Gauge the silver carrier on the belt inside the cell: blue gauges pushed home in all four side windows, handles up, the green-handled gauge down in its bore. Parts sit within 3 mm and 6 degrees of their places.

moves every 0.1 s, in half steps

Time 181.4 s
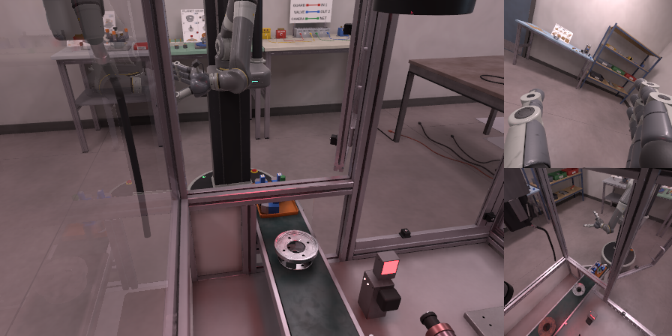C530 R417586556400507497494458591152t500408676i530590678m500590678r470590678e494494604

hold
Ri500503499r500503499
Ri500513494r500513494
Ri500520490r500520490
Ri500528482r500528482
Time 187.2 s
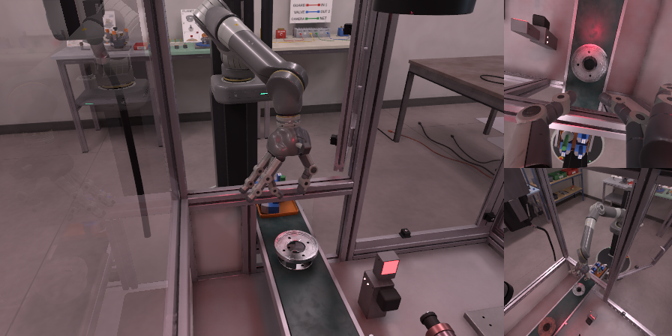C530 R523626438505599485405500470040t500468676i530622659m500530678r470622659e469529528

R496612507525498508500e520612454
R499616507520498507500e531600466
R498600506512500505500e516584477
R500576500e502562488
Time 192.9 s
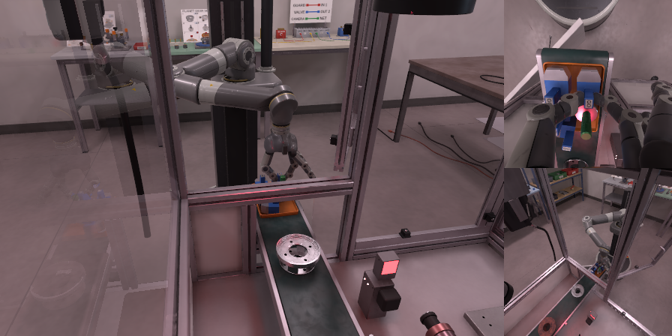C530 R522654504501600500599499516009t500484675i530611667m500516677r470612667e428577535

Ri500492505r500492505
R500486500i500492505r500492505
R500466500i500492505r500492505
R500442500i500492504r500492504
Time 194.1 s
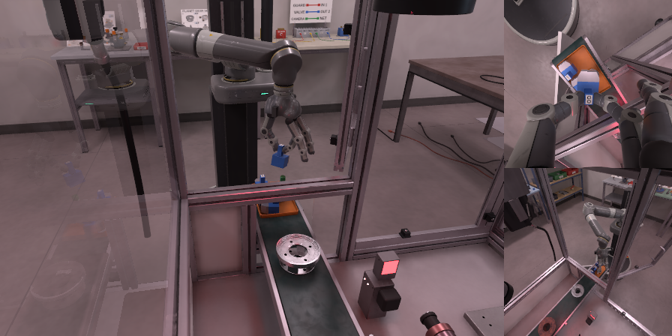C530 R521617494499600498584500445009t500484675i530594677m500516677r470595677e433541537

R497442448499582502500
R497460438499582502500
R496478427499582502500e546460494
R495490418499582502500e551476485
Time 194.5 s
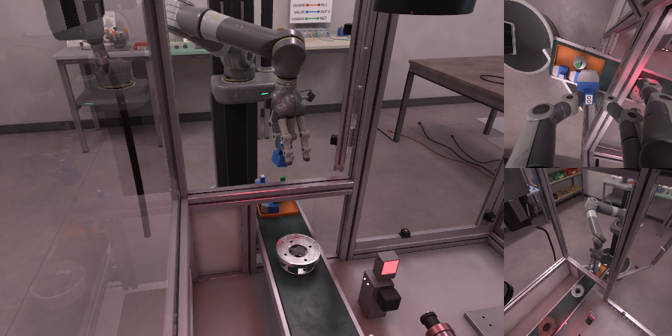C530 R521610479496600500534501406009t500484675i530594677m500516677r470595677e443527537

R494496414499582502500e557484482
R494498414497584503500e559492479
R494498414497584503500
R494498414499582502500
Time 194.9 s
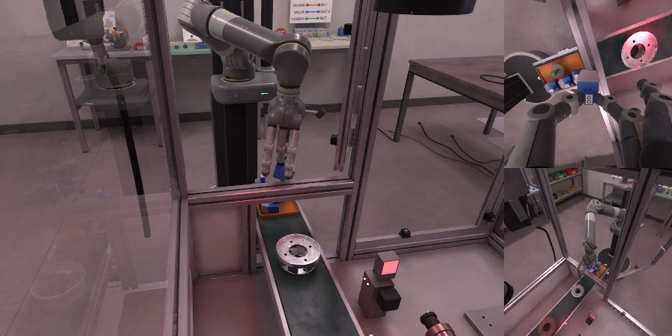C530 R519610460495600503471501404009t500484675i530594677m500516677r470595677e457525532

R492498413499582502500e562528469
R494502420499578502500e552552463
R495508431499572502500e539568462
R496522452500564503500e527568471
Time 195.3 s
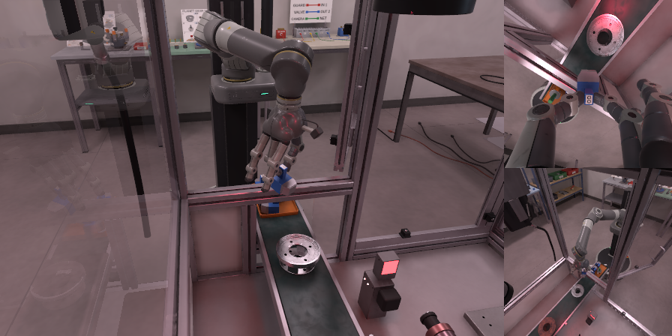C530 R518611444497600506423501437009t500484675i530594677m500516677r470595677e469536525

R496542476500556503500e511554481
R499566492499542502500e495544488
R500584497499524502500
R500590500499512502500
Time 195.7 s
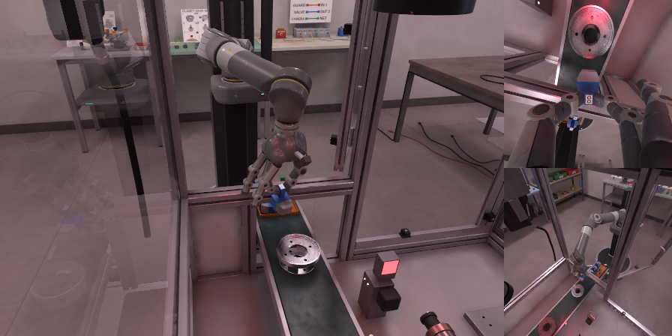C530 R518627442497600508408500460009t500484675i530594677m500516677r470595677e470547521

R502584501
R500566503498500499500
R500544503
R500524500
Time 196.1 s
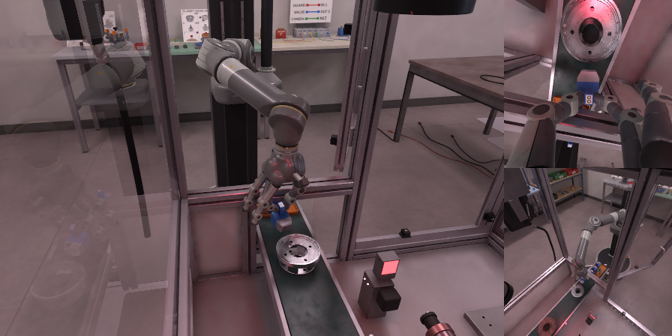C530 R518640442497600508408500461009t500484675i530594677m500516677r470595677e470554520

R500508500
hold
hold
hold
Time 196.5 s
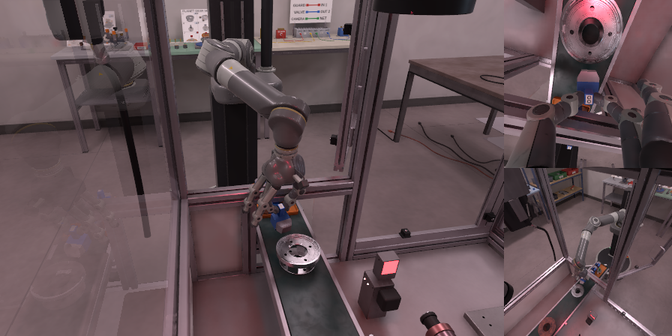C530 R518641442497600507408500461009t500484675i530594677m500516677r470595677e469554520

R500512500483498502500
R500528503470498501500
R499538507476498498500
R499540504
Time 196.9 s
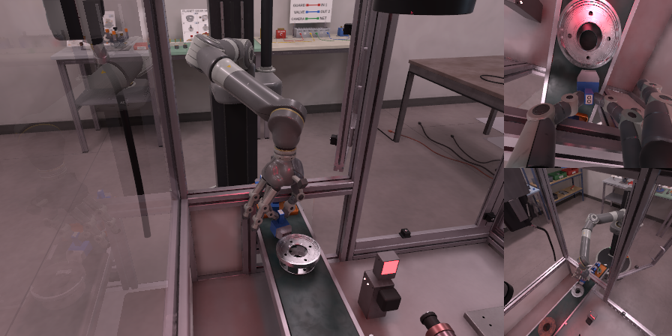C530 R518646442497600493408494460009t500484675i530594677m500516677r470595677e462551522

R500536503494500498500
R502522501
hold
R500502500
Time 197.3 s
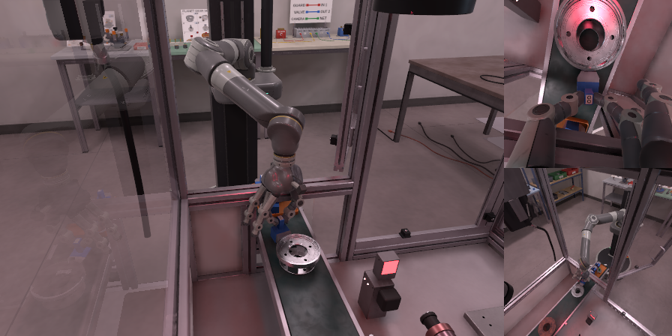C530 R518651442498600491408494460009t500484675i530594677m500516677r470595677e460553522

hold
hold
R504498495498502499500
R507498488497504497500
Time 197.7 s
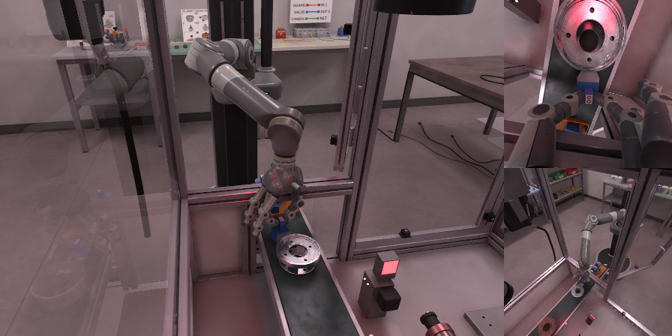C530 R519652441498600491408494461009t500484675i530594677m500516677r470595677e461554521

R507498485493502496500
R506498484491500495500
R506498484491500495500
R507500482490502497500
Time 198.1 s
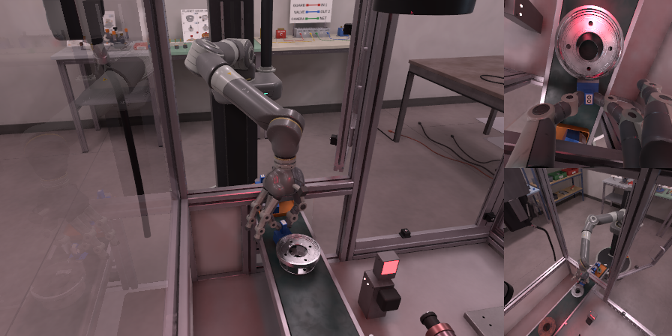C530 R520652438501599485408495462009t500484675i530594677m500516677r470595677e461555521

R508498484
R509500479
R508500484
R505500488
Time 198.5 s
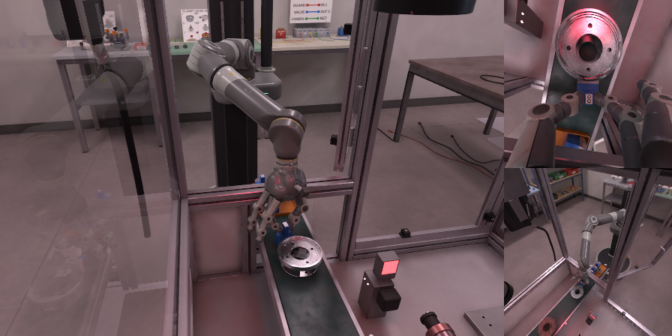C530 R521652435501599484407494462009t500484675i530594677m500516677r470595677e462555521

hold
hold
hold
R501504498t500514494m500477490
R499506502500500500500t500499500m500499500e496508499
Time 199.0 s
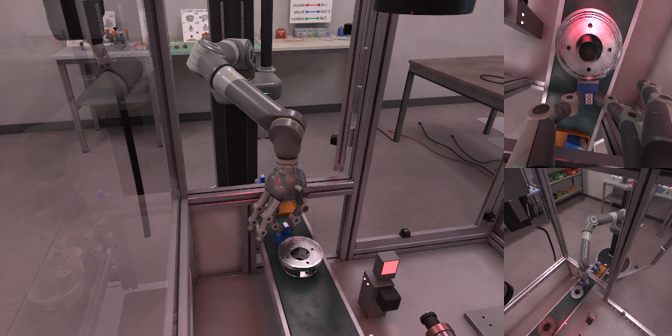C530 R521652436501599484407494462010t500484675i530594677m500516677r470595677e462555521

R497506503t500498500m500501500
R496508505t500497500m500502500
R498506506503500500500m500502500
R499504504506500499500
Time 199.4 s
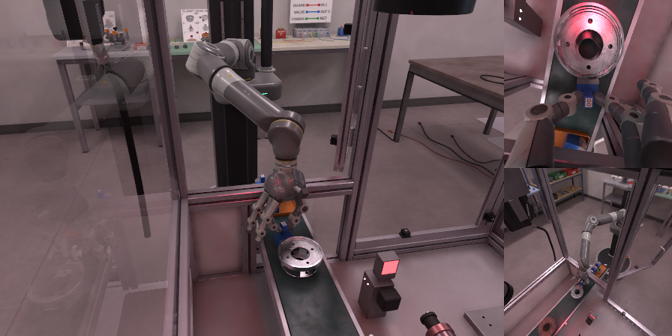C530 R521653436501599485407495462016t500480675i530594677m500519678r470595677e461556521

R500504503507500498500
R499506502510498498500
R499504502511498496500
R497504500510500498500
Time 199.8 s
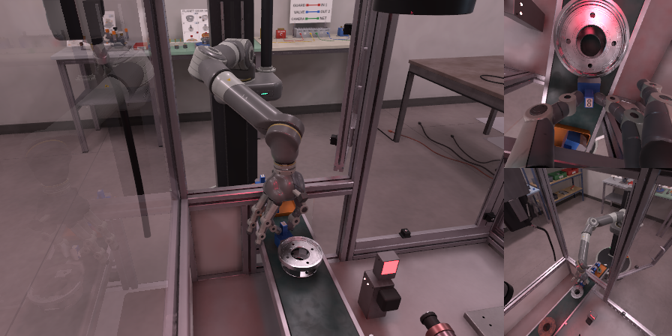C530 R521654437503600492408500462016t500480675i530594677m500520678r470595677e463559520

Rt500499500i500506497r500506497
Ri500510495r500510495
Rt500499500
Rt500498501i500515491r500515491
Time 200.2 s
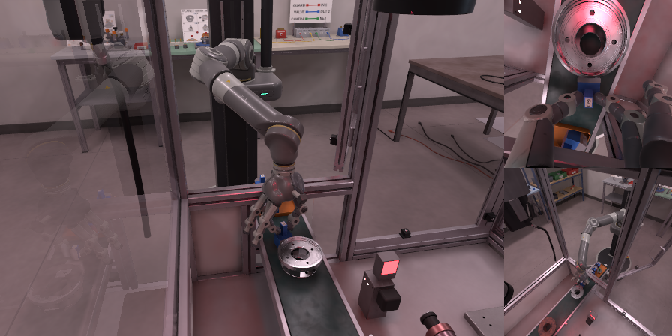C530 R520655437503600493408500462017t500479675i530603672m500520678r470603672e464560520

Rt500502501i500523484m500496500r500522484
R499500502t500503501
R499500502500498500500m500496500
Rt500505500m500501500
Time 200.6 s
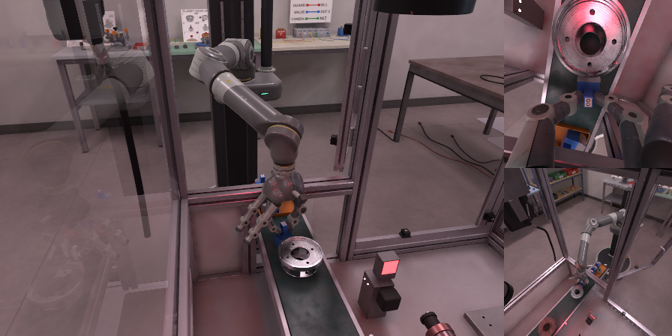C530 R520655437503600493408500461014t500481676i530624657m500518678r470623658e464560520

Rt500510496i500499501m500484494r500499501
Rt500520491i500495504m500468484r500494505
R497500500t500527485i500491507m500456474r500492506
Ri500492507r500492506
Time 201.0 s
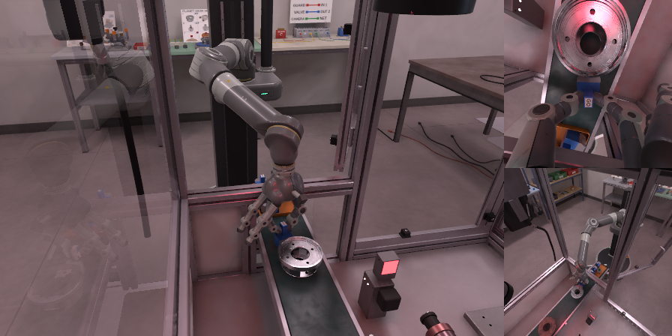C530 R520655437503600493408500461009t500483675i530618663m500516677r470618662e464560520

Rt500528485i500492506m500457474r500492506
R500498500i500492506r500492505
Rt500527486i500492505r500492505
Ri500492505r500492505
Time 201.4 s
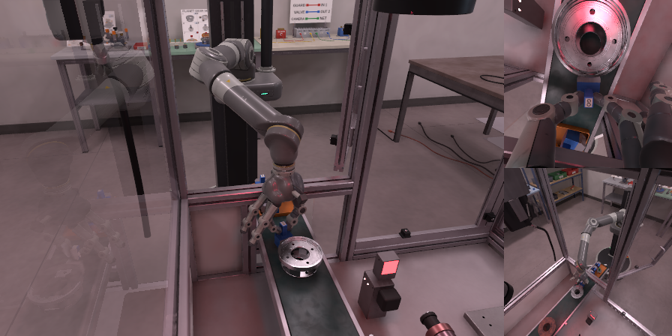C530 R520655437503600493408500461009t500484675i530609669m500516677r470609668e464560520

Ri500492505r500492504
Ri500492505r500493504
R500496500r500493504
hold
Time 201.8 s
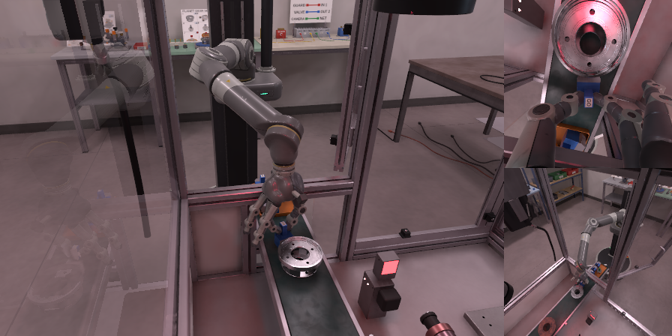C530 R520655437503600493408500461009t500484675i530601674m500516678r470600673e464560520

Rr500495503
Rr500495503
hold
R501498498499502502500
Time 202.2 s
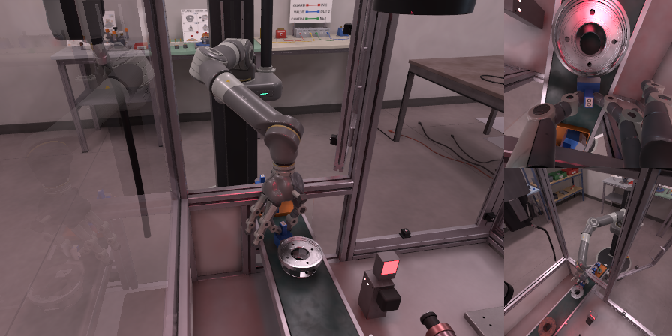C530 R520655437503600493408500461009t500484675i530600675m500516677r470595676e464560520

R505496494496502505500
R510496488496502505500
R510498485
R508498484
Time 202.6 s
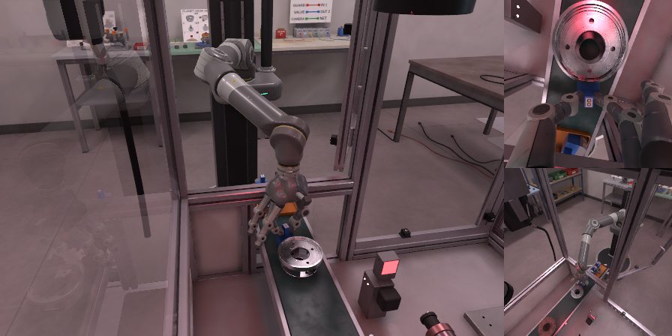C530 R522655434500600492407497462009t500484675i530600675m500516678r470595676e468561519

R506496484500500500500
R505496488
R504498493
hold
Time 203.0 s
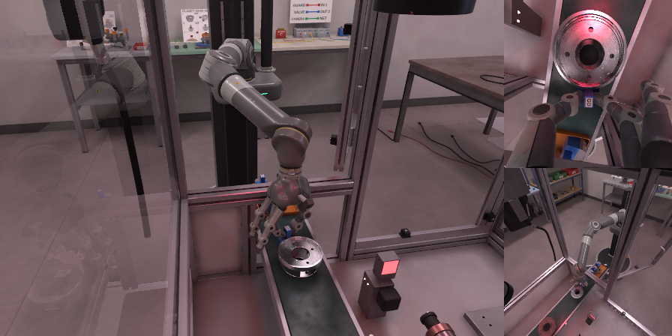C530 R523654432500600492407497462009t500484675i530600675m500516678r470595676e471562519

hold
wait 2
R500500500t500514494m500476490
Rt500501500m500499500
Rt500498500m500501500
